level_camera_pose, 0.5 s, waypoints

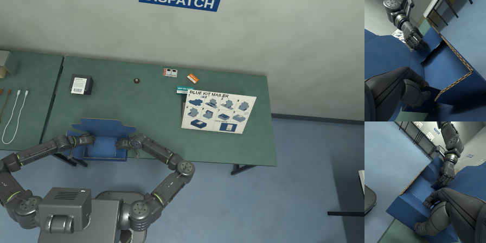R -188 1370 340, -5 100 1, -100 -5 8, 43, tips 13 15 105, 18 70 105, 4 72 105, -10 68 102, -23 65 92. L -390 1380 375, 1 97 23, -96 8 -28, 0, tips 13 -37 103, 18 -48 107, 4 -47 106, -10 -47 101, -17 -29 85. Base. Camera 2227, 11 93 36, 99 -12 0
R453843335495600501400495508043t500500500i500500500m500500500r500500500l500500500 L403845344501597523404508472000t500500500i500500500m500500500r500500500l500500500 B500500500

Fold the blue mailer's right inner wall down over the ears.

R455845338499600501400499504032t501505499i500493500m500495500r500498500l500499500 L403848344501598519404506472000t502486494i498515494m500507497l494488506
